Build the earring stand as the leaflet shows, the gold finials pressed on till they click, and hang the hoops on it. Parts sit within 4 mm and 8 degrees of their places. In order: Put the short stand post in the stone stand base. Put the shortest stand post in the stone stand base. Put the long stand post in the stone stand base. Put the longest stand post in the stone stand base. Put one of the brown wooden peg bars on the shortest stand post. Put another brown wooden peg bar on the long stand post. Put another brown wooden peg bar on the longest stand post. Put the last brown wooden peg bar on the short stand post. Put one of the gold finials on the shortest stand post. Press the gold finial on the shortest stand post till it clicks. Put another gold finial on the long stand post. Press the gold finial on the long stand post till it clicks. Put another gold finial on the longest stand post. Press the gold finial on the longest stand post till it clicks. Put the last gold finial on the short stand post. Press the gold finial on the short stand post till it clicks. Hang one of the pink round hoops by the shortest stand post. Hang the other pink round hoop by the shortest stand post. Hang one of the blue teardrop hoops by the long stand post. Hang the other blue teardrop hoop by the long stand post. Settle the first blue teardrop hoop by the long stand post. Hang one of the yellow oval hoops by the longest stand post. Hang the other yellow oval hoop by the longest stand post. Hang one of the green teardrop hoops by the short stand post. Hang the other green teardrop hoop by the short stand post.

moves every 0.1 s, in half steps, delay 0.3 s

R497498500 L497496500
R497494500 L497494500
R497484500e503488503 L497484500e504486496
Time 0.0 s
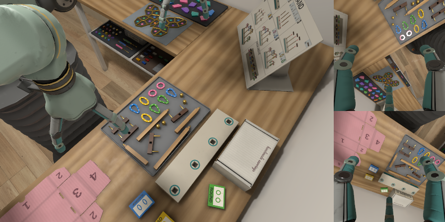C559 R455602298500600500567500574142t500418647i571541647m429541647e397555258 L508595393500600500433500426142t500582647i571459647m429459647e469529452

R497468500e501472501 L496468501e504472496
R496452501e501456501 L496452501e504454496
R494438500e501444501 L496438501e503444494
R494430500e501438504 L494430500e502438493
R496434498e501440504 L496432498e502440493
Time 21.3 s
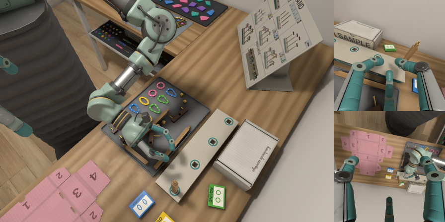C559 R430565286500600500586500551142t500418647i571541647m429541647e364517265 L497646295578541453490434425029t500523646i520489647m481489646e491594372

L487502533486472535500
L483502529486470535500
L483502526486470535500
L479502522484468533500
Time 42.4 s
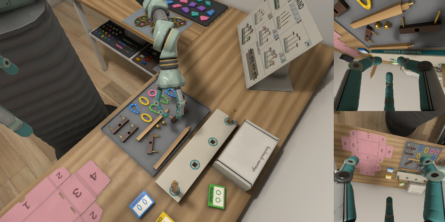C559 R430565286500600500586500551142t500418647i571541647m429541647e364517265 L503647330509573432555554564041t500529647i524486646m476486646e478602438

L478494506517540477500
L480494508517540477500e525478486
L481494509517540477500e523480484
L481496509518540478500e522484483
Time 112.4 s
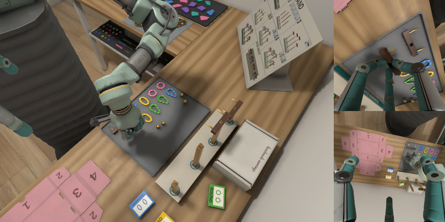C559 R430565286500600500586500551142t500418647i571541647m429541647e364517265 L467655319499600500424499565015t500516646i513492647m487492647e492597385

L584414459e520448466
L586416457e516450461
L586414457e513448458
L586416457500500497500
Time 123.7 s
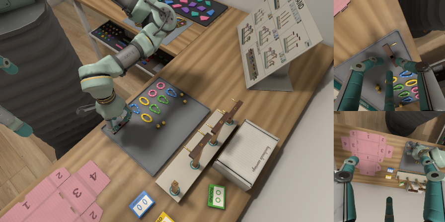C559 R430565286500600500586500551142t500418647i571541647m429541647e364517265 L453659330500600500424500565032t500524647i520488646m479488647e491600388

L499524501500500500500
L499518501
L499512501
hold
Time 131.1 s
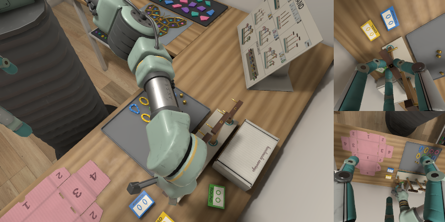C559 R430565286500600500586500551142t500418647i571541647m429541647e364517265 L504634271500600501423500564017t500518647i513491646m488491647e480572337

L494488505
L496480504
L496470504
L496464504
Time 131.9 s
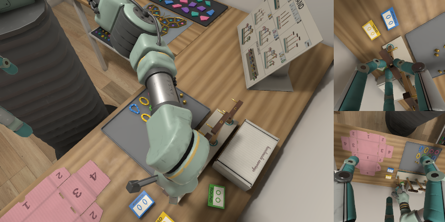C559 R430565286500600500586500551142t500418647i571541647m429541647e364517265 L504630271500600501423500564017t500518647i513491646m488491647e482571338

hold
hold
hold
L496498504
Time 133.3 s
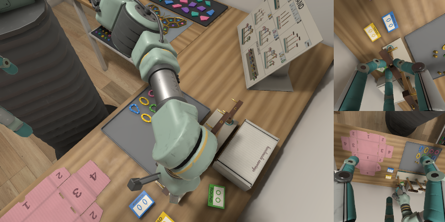C559 R430565286500600500586500551142t500418647i571541647m429541647e364517265 L504629271495600499423497563017t500518647i513491646m488491647e482570339

L496508504
L496508504
L496508504
L496510504
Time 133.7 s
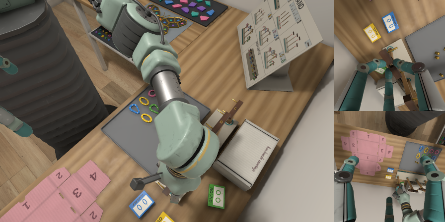C559 R430565286500600500586500551142t500418647i571541647m429541647e364517265 L504631271494600498423497563017t500518647i513491646m488491647e482571339

L496510504
L494510503
L494508503
L493506504
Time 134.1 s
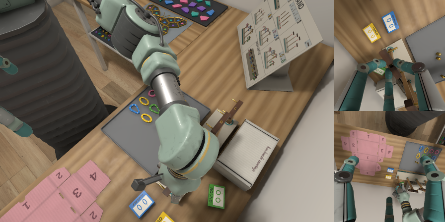C559 R430565286500600500586500551142t500418647i571541647m429541647e364517265 L504634271493600497423497563017t500518647i513491646m488491647e482572339

hold
L496498504
hold
hold
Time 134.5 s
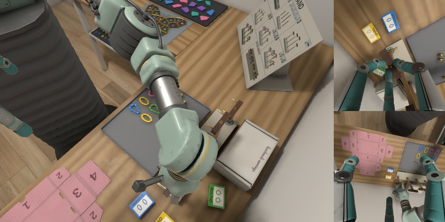C559 R430565286500600500586500551142t500418647i571541647m429541647e364517265 L504636271493600498423496563017t500518647i513491646m488491647e481573338

hold
hold
hold
L494494505
hold
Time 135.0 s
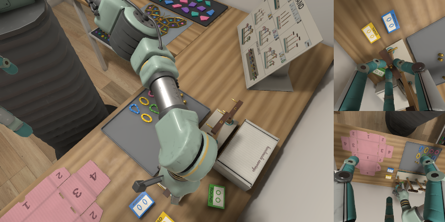C559 R430565286500600500586500551142t500418647i571541647m429541647e364517265 L504636271494600497423497563017t500518647i513491646m488491647e481573338

L494494505
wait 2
Lt500515499i511494499m489494499
Lt500517498i510494498m490494498
Lt500515497i510494498m490494498
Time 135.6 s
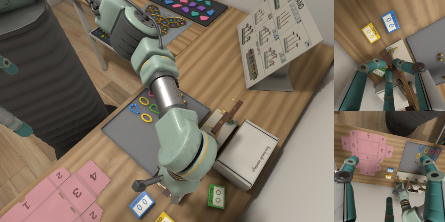C559 R430565286500600500586500551142t500418647i571541647m429541647e364517265 L504636271494600497423497563017t500518647i513491646m488491647e481573338

Lt500506499i508495500m492495500
Lt500496502i503499502m497499502
Lt500493502i500501502m499501502
hold
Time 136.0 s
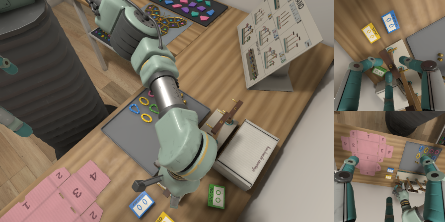C559 R430565286500600500586500551142t500418647i571541647m429541647e364517265 L504636271494600497423497563041t500534644i522486644m479486644e481573338

Lt500496500
Lm501501500
hold
hold
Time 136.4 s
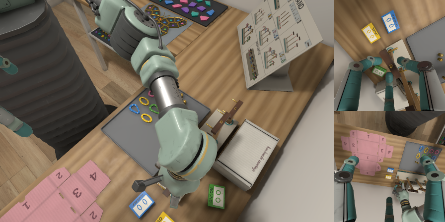C559 R430565286500600500586500551142t500418647i571541647m429541647e364517265 L504636271494600497423497563039t500528646i523486646m476486646e481573338

L496484504
L496472504
L496460504
L494458505
L494468505
L496482504
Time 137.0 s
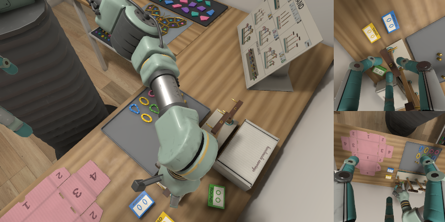C559 R430565286500600500586500551142t500418647i571541647m429541647e364517265 L504634271494600498423497563037t500527646i523486646m477487646e481572339

hold
hold
hold
hold
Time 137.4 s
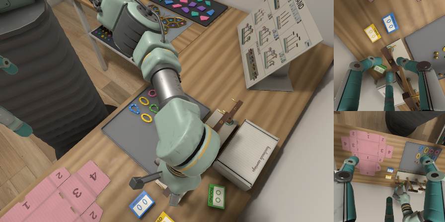C559 R430565286500600500586500551142t500418647i571541647m429541647e364517265 L504630271494600497423497563037t500527646i523486646m477487646e483571339

L487484506500508494500t500497500i497502500m503502500
L475472512501516489500t500496500m504502500
L461464522501528486500t500496500i496502500m504502500
L446464536503534486500t500496500i496502500m504502500
L434474552505540490500t500496499i495503498m506504498
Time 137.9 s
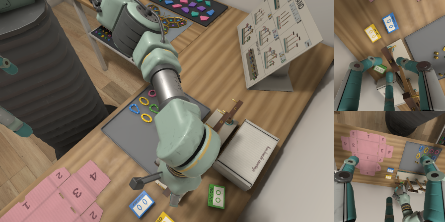C559 R430565286500600500586500551142t500418647i571541647m429541647e364517265 L504629271494600498423497564036t500526646i522487646m478487646e483571339

L429488567506542495500t500484493i481512489m520512489
L431508585507544499500t500496499i495503498m505503498
L437522598506542503500t500488495i486509492m514508492
L448538607507540507500t500508504i510494506m489494506
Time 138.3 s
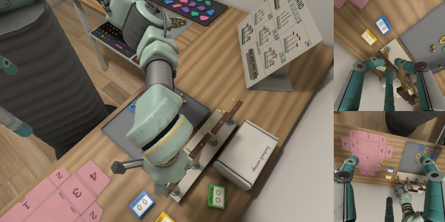C559 R430565286500600500586500551142t500418647i571541647m429541647e364517265 L497624276502600499436502576025t500521646i518489646m483490646e488574346

L461548611507538507500m490494505
L475556612505534509500
L484560610504530507500
L492566607503526506500i501499501
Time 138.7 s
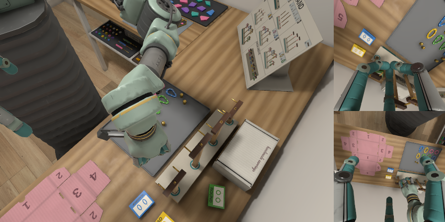C559 R430565286500600500586500551142t500418647i571541647m429541647e364517265 L487627290502600501456500590002t500511643i507496641m493497641e494579359

L499570606501526504500e498550599
L507576602500524503500
L511578595497520500500
L513576580494516497500
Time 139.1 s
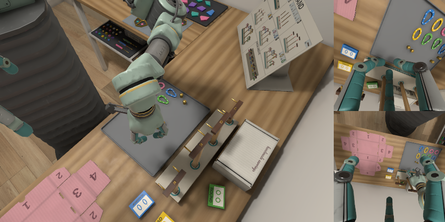C559 R430565286500600500586500551142t500418647i571541647m429541647e364517265 L484637309498600503473496596024t500520646i517490647m483490646e497585376

L511568563493514495500
L505546538495510494500
L502522520
hold
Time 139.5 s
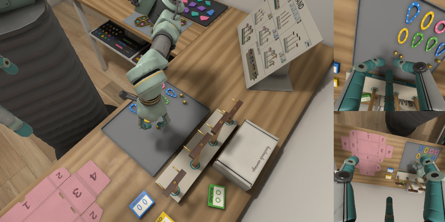C559 R430565286500600500586500551142t500418647i571541647m429541647e364517265 L486651325498600503485497599024t500520646i517490647m483490646e496593393

hold
L497498500
hold
L497506500
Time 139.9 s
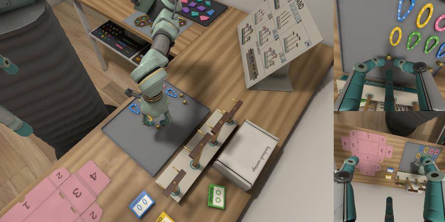C559 R430565286500600500586500551142t500418647i571541647m429541647e364517265 L488657330500600500490500599024t500520646i517490647m483490646e495595400

L497520500
L497534500
L497540500
L497538500499498501500
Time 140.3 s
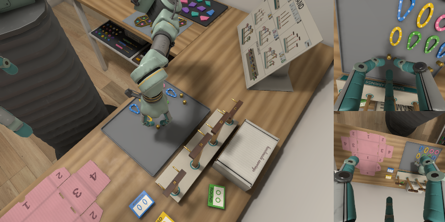C559 R430565286500600500586500551142t500418647i571541647m429541647e364517265 L488657329500600500490500599024t500520646i517490647m483490646e495596400

L497532500
L497526500e482522495
L497522500500500500500
L499516501
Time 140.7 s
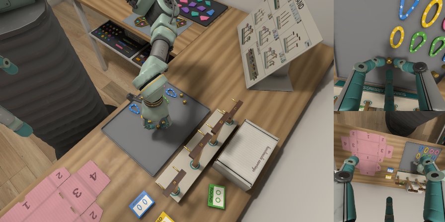C559 R430565286500600500586500551142t500418647i571541647m429541647e364517265 L488664329500600500489500599024t500520646i517490647m483490646e493599399

hold
hold
hold
hold
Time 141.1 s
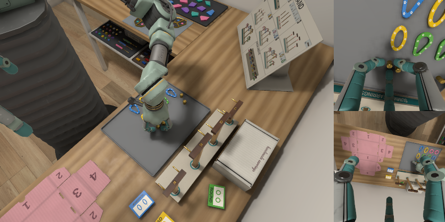C559 R430565286500600500586500551142t500418647i571541647m429541647e364517265 L488668329500600500489500599024t500520646i517490647m483490646e490602399

hold
hold
L499498499
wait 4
L497496500t500494500i495503500m505503500
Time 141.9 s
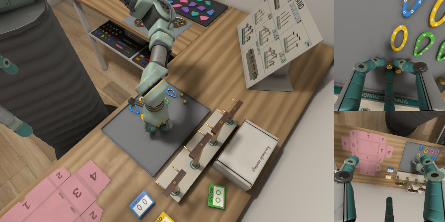C559 R430565286500600500586500551142t500418647i571541647m429541647e364517265 L488669329500600500489500599024t500520646i517490647m483490646e490602399

hold
Lm505503500
hold
Lt500499500i498501499
Lt500498500i497502499m502501500
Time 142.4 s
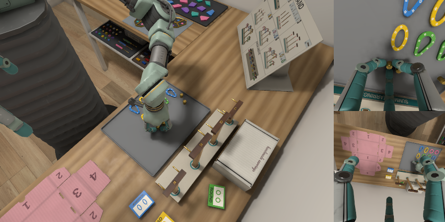C559 R430565286500600500586500551142t500418647i571541647m429541647e364517265 L488669329500600500489500599015t500515646i514492647m486492647e490602399

Lt500497500i496503498m503502499
Li495503498m504502499
Lt500496499i495504498m504503499
Lm505503498
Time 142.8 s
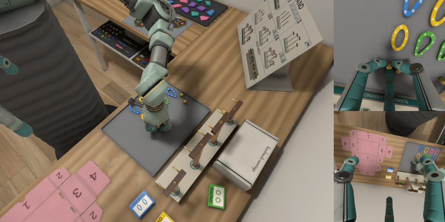C559 R430565286500600500586500551142t500418647i571541647m429541647e364517265 L488669329500600500489500599013t500514647i513493647m487493647e490602399

Lt500496498i495504498
hold
hold
L500482503
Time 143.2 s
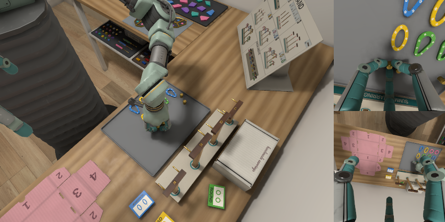C559 R430565286500600500586500551142t500418647i571541647m429541647e364517265 L488669329500600500489500599011t500514647i512493647m488493647e490602399

L504464504
L519444509499502501500
L537434517497504503500
L564432528497504506500
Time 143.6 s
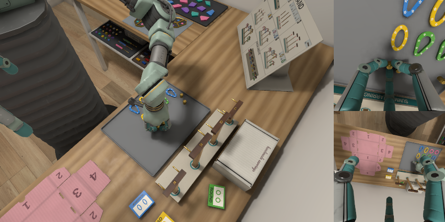C559 R430565286500600500586500551142t500418647i571541647m429541647e364517265 L488668329500600500489500599011t500514647i512494647m488493647e490602399

L582434536497504506500
L597438539
L606440536498502504500
L609444533
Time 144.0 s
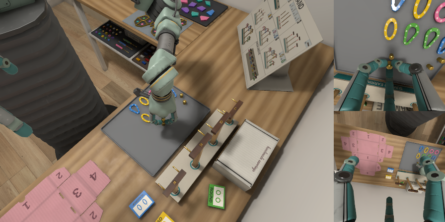C559 R430565286500600500586500551142t500418647i571541647m429541647e364517265 L495658332498600499491501600011t500514647i512494647m488493647e495595402

L612444528e519466497
L612444522
L612444517
L611446509503498500500
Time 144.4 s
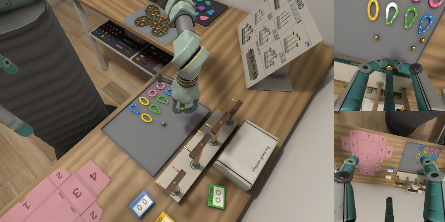C559 R430565286500600500586500551142t500418647i571541647m429541647e364517265 L513649337495600498492502600010t500513647i512494647m488494647e500586407

L610448500
L610452487503496497500
L606456477503494494500
L591468469503492492500
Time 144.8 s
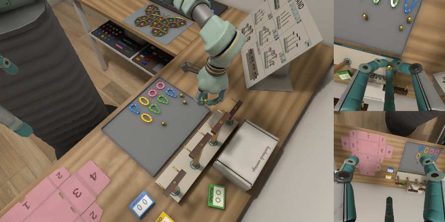C559 R430565286500600500586500551142t500418647i571541647m429541647e363517265 L532640339495600499492501600010t500513647i512494647m488494647e503581405

L572480467502492490500
L544490474
L519494485500496494500
hold
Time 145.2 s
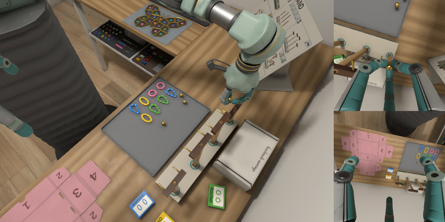C559 R430565286500600500586500551142t500418647i571541647m429541647e363517265 L550634335496600500488500599010t500513647i512494647m488494647e504576390

hold
hold
hold
hold
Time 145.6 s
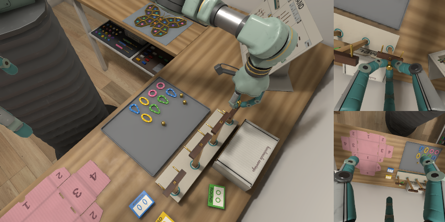C559 R430565286500600500586500551142t500418647i571541647m429541647e363517265 L554634332499600500486500599010t500513647i512494647m489494647e504574382

hold
L493494501
hold
hold
hold
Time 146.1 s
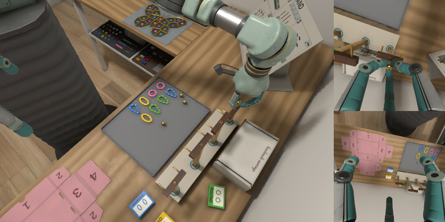C559 R430565286500600500586500551142t500418647i571541647m429541647e363517265 L554634332499600500486500599010t500513647i512494647m489494647e504574382

hold
L494498503
L494502503
L494506503
L496508504
